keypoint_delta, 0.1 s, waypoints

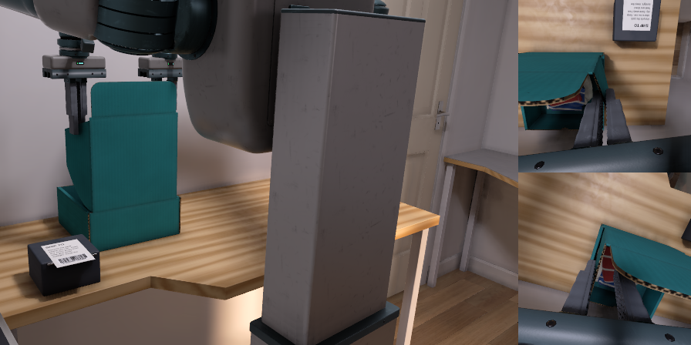R -232 245 1285, 0 100 0, -67 0 -74, 28. L -409 245 1146, 0 100 0, -68 0 -73, 6. Base. Camera 547, 2 27 96, 100 -6 0

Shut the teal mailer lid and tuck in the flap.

R500500500511500512488500487 L501500499497499499503499505 B500500500
